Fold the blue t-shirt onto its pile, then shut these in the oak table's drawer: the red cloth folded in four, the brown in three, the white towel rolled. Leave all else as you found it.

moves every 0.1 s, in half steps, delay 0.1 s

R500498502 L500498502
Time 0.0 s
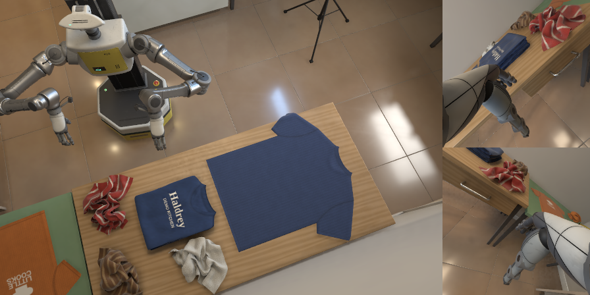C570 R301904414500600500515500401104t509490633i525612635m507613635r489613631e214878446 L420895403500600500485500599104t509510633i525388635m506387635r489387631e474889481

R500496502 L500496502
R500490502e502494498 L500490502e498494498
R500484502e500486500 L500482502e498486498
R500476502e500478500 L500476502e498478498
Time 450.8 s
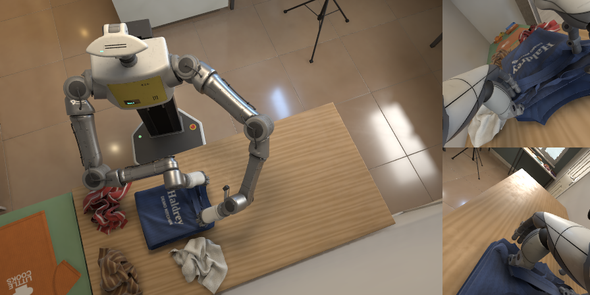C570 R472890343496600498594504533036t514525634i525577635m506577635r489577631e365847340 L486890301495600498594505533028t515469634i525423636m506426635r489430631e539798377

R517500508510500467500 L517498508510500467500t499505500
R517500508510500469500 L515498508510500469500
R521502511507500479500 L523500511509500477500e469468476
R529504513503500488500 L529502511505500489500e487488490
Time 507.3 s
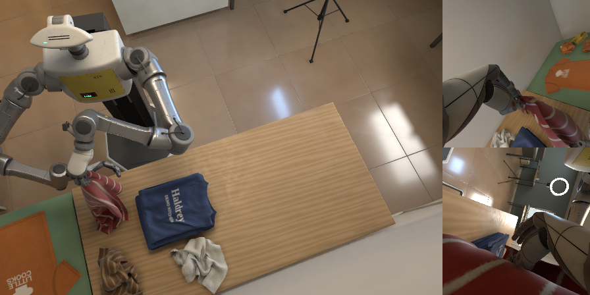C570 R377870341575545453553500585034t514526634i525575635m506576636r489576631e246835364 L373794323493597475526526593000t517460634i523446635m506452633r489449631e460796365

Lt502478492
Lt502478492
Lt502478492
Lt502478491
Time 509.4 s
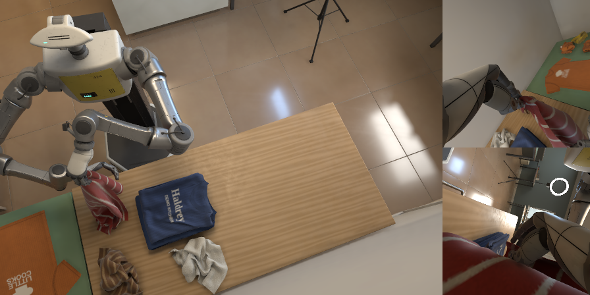C570 R376870340576546453553500585014t516534634i525566635m506563635r489565631e245835364 L373794323493597475526526593000t517460635i523446635m506452633r489449631e460796365

Rt501504500i500495500m500495500r500495500 Lt502478491
Ri500495500m500495500r500495500 Lt502478491
Rt501504500i500495500m500495500r500495500 Lt502478491
Rt501504500i500495500m500495500r500495500 Lt502478492
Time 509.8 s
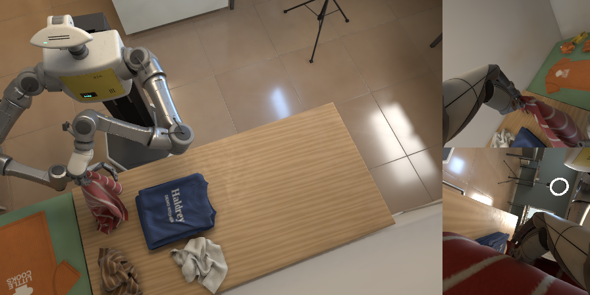C570 R376870340575545453553500585003t517539634i525560636m506557635r489559631e245835364 L373794323493597475526526593000t517460635i523446635m506452633r489449631e460796365

Ri500495500m500495500r500495500 Lt502478492
Rt501504500i500494499r500495500 Lt502478492
Rt501506500r500497500 Lt502478492
Rt501505500 Lt502478492
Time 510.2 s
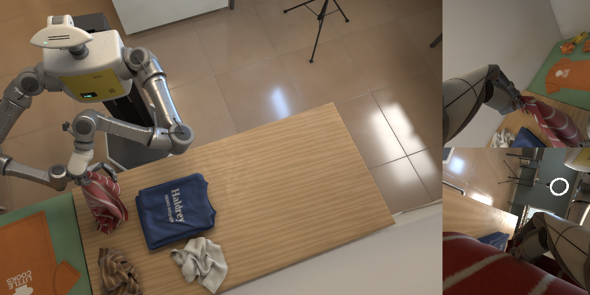C570 R376870340575545453553500585000t517540635i525555636m507553636r489553632e245835364 L373794323493597475526526593000t517460635i523446635m506452633r489449631e460796365

Rt501510497i498494498m500495498 Lt502478492
Rt502518493i497489496m499493496 Lt502478491
Rt503526490i496485494m499491495 Lt502478491
Rt503526490m499491495 Lt502478491
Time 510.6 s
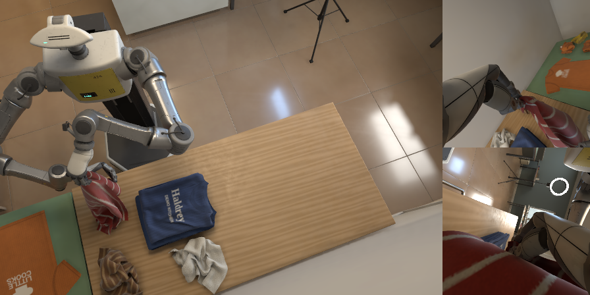C570 R376870340575545453553500585000t517540635i525554636m507553637r489551631e245835364 L373794323493597475526526593000t517460635i523446635m506452633r489449631e460796365

Rt503526490 Lt502478492
Rt503525490 Lt502478492
Rt503525490 Lt502478492
Rt503525490 Lt502478492
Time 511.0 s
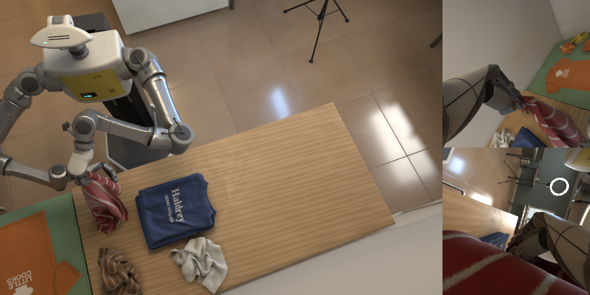C570 R376870340576545453553500585000t517541635i527552635m507553637r489551631e245835364 L373794323493597475526526593000t517460635i523446635m506452633r489449631e460796365

Rt503525490 Lt502478492
Rt503525490 Lt502478492
Rt503525490 Lt502478491
Rt503525490 Lt502478491
Rt503525490 Lt502478491
Rt503525490 Lt502478492
Rt503525490 Lt502478492
Rt503525490 Lt502478492
Rt503525490 Lt502478492
Rt503525490 Lt502478492
Rt503525490 Lt502478492
Rt503525490 Lt502478491
Rt503525490 Lt502478491
Rt503525490 Lt502478491
Rt503525490 Lt502478492
Rt503525490 Lt502478492
Rt503525490 Lt502478492
Rt503525490 Lt502478492
Rt503525490 Lt502478492
Rt503525490 Lt502478492
Rt503525490 Lt502478491
Rt503525490 Lt502478491
Rt503525490 Lt502478491
Rt503525490 Lt502478492
Rt503525490 Lt502478492
Rt503525490 Lt502478492
Rt503525490 Lt502478492
Rt503525490 Lt502478492
Rt503525490 Lt502478492
Rt503525490 Lt502478491
Rt503525490 Lt502478491
Rt503525490 Lt502478491
Rt503525490 Lt502478492
Rt503525490 Lt502478492
Rt503525490 Lt502478492
Rt503525490 Lt502478492
R500492504t503525490 L506498499500502500500t502478492
R495474509503504506500t503525490 L518496488502506502500t502478492
R492456515509506511500t503525490 L529494479505510507500t502478491
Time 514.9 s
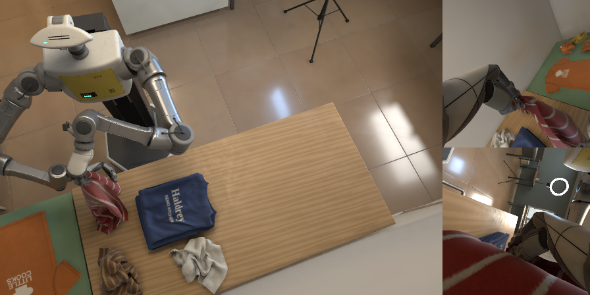C570 R376870340576545453553500585000t517541635i527552635m507553637r489551631e245834364 L373794323493597475527526593000t517460635i523446635m506452633r489449631e461797365

R492450519510506513500t503525490 L533494478505512507500t502478491
R494450519510506513500t503525490 L535494478503512506500t502478491
R492450517510506513500t503525490 L533494476503512506500t502478492
R490450517509506513500t503525490 L531492476505512507500t502478492
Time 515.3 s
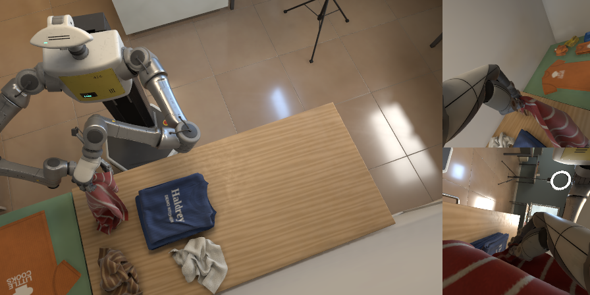C570 R374860343568555452558499582000t517541635i527552635m507553637r489551631e244816358 L379793318487597480534523591000t517460634i523446635m506452633r489449631e467800368

R492450517509506513500t503525490 L531494477505510507500t502478492
R492450517510506513500t503525490 L531494477503510506500t502478492
R492450517510506513500t503525490 L531494476503512506500t502478492
R492452519510506513500t503525490 L531496476505512507500t502478492
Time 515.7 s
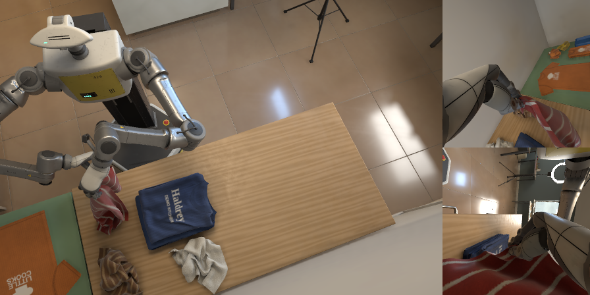C570 R371850347560565453562499579000t517541635i527552635m507553637r489551631e244796355 L386792312482597485540522589000t517460635i523446635m506452633r489449631e471802371

R492452517510506513500t503525490 L531494476505512507500t502478491
R496450514510506513500t503525490 L531494476502510504500t502478491
R502448500509504513500t503525490 L531494474498506496500t502478491
R509448489509502511500t503525490 L532496472493502487500t502478492
